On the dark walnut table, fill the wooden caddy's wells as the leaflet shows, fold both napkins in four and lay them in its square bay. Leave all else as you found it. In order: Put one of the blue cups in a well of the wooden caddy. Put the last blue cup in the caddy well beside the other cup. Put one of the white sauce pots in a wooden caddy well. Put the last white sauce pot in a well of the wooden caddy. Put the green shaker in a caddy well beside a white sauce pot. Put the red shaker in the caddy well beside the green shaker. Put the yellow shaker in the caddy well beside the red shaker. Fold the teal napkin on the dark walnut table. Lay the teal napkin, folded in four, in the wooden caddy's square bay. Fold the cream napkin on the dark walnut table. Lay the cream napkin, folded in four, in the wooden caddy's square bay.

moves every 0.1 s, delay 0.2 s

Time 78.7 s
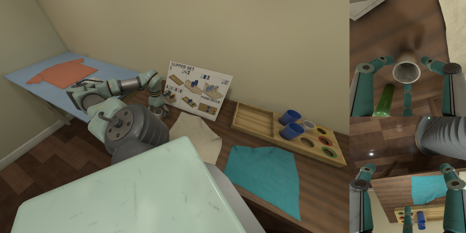C550 R608582219500600500457500590142t500418647i571541647m429541647e614544153 L473639372500600500593500463065t500540646i535480646m465480647e412576336 E565550

Lt500495500i496502500m504502500
Lt500495500i496503500m504502500
Lt500495500i496503500m504502500
Lt500495500i499501500m504502500
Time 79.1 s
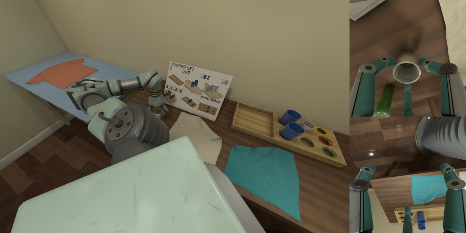C550 R608582219500600500457500590142t500418647i571541647m429541647e614544153 L473639372500600500593500463054t500534646i531482647m469483647e412576336 E565550

Lt500496498i494503498m506503498
Lt500488496i483510494m516510494
Lt500480492i473515488m525515488
Lt500479492i472516487m527516487
Li473515487m526514487
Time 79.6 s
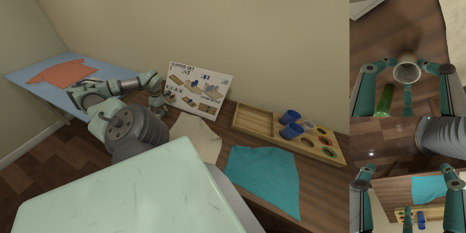C550 R608582219500600500457500590142t500418647i571541647m429541647e614544153 L473639371500600500593500463049t500531646i529483646m472484646e412576336 E565550

L500495499
L500491499
L500480499m526514488
L500470499
L500462499e500485505
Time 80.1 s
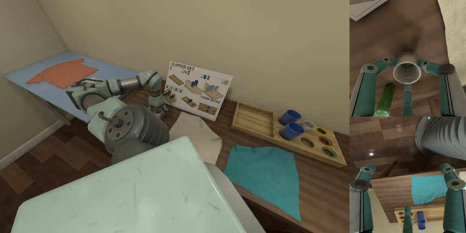C550 R608582219500600500457500590142t500418647i571541647m429541647e614544153 L473637372500600500593500463049t500531646i529483646m472484646e412575336 E565550

L500460498e499486504
L500465498e500488504
L500474498e501491504
L499484499
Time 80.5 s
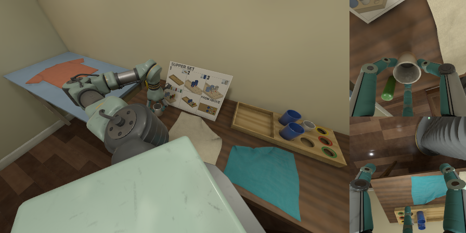C550 R608582219500600500457500590142t500418647i571541647m429541647e614544153 L473625372501600500593500463048t500531646i529483646m472484646e411571337 E565550

hold
hold
hold
hold
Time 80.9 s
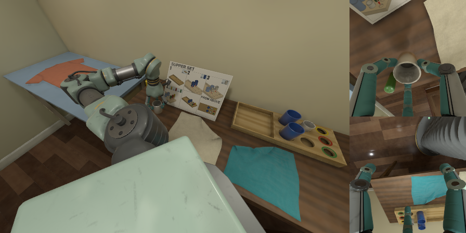C550 R608582219500600500457500590142t500418647i571541647m429541647e614544153 L473622372500600500593500463048t500531646i529483646m472484646e411569337 E565550

B502498499
B509491494
B519481488
B528472482
B535465478
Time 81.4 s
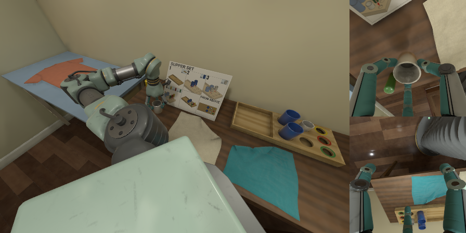C551 R609581219500600500457500590142t500418647i571541647m429541647e618544150 L474622371501600500593499463048t500531646i529483646m472484646e416569337 E565550

B540459475
B543456473
B543456472
B540459474
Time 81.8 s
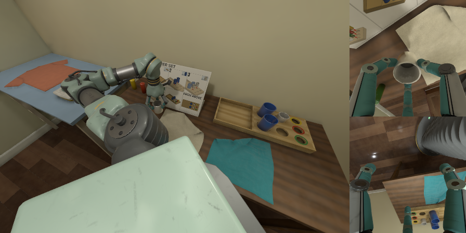C550 R609583219500600500457500590142t500418647i571541647m429541647e616545149 L473621371500600500593500463048t500531646i529483646m472484646e416569337 E565550

B536464477
Li474516487m526513488 B529471481
B521479486
B511489493
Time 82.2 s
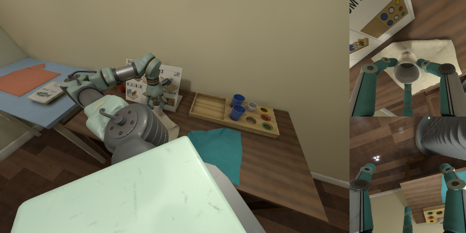C550 R608583219499600500457500590142t500418647i571541647m429541647e614544152 L472621372500600500593500463048t500531646i529483646m472484646e412569337 E565550

L496500501 B506495497
B510493494
B521486488
B532477482
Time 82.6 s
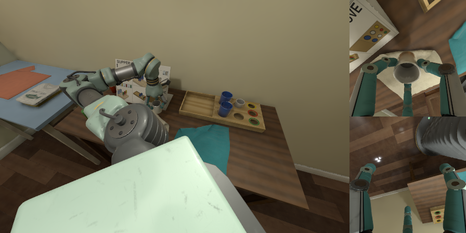C550 R607582219500600500457500590142t500418647i571541647m429541647e615544152 L472621372500600500593500463049t500531646i529484646m472484646e412569337 E565550

B541470478
B548466474
B551464472
B550464472
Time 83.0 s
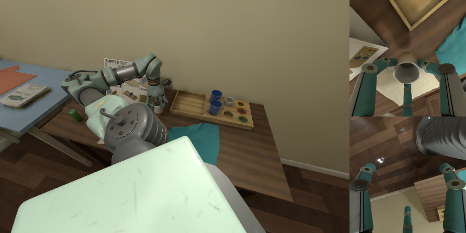C551 R609582219500600500457500590142t500418647i571541647m429541647e618545149 L474622371501600500593499463049t500531646i529484646m472484646e418569338 E565550

B546466474
B540470477
B532476481
B523484487
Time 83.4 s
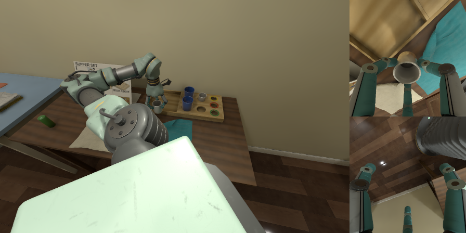C550 R608583219499600500457500590142t500418647i571541647m429541647e615544151 L472622371500600500593500463049t500531646i529484646m472484646e413569337 E565550

B512492493
Li472515487
hold
hold
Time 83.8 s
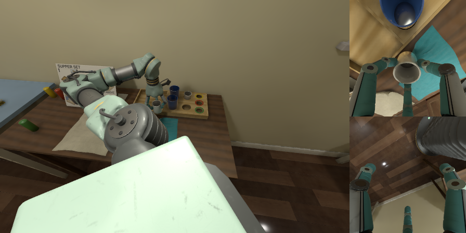C550 R607583219499600500457499590142t500418647i571541647m429541647e612544153 L471621372500600500593500463049t500531646i529484646m472484646e408569337 E565550

hold
hold
hold
hold
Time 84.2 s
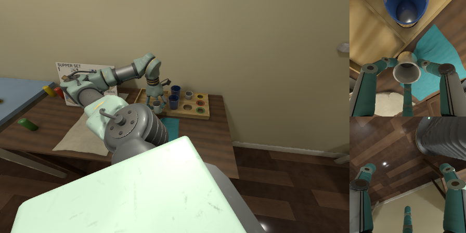C550 R608582219500600500457500590142t500418647i571541647m429541647e615544152 L473622372501600500593499463048t500531646i529484646m472484646e412569337 E565550

hold
hold
hold
hold
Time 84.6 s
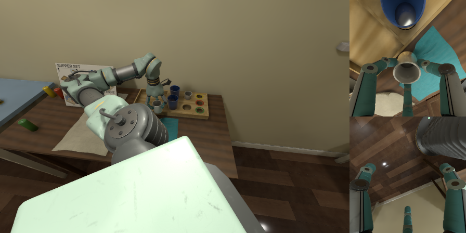C550 R608582219500600500457500590142t500418647i571541647m429541647e614544153 L473622372500600500593500463048t500531646i529484646m472484646e411569337 E565550

hold
L502491499
L506483501500499500500
L513471504
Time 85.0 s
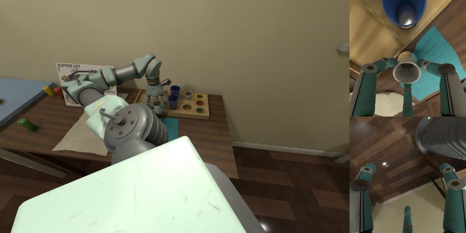C550 R608582219500600500457500590142t500418647i571541647m429541647e614544153 L473622372500600500593500463048t500531646i529484646m472484646e411569338 E565550

L523463507500498500500
L536465510500496500500e530484533
L548473514500495500500e543488540
L557484518500493500500
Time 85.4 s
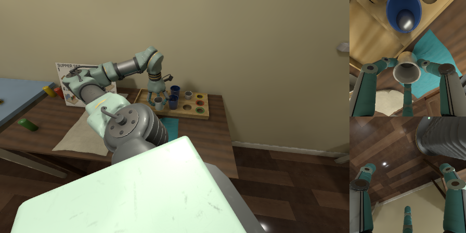C550 R608582219500600500457500590142t500418647i571541647m429541647e614544153 L478613374500600500593500464048t500531646i529484646m472484646e417564344 E565550

L562491520500493500500
L564497521501493500500
L563501520501493500500
L556510517501494500500
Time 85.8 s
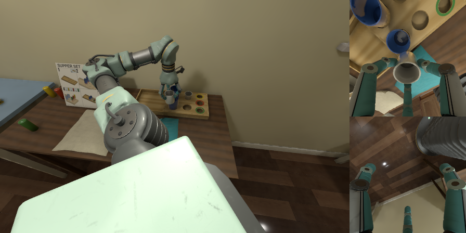C550 R608583219500600500457500590142t500418647i571541647m429541647e614544152 L496608380500600499596500471048t500531646i529484646m472484646e433559358 E565550

L546521514500495500500
L533535510500496500500
L521544506
L511541502
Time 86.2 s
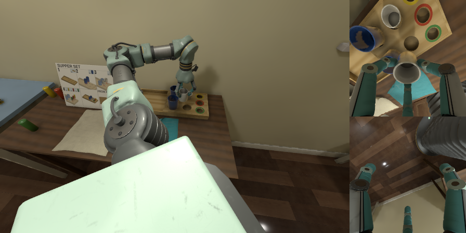C550 R608583219500600500457500590142t500418647i571541647m429541647e614544152 L514613386499600500597501478048t500531646i529484646m472484646e448553366 E565550

L504532500
L501518499
hold
hold
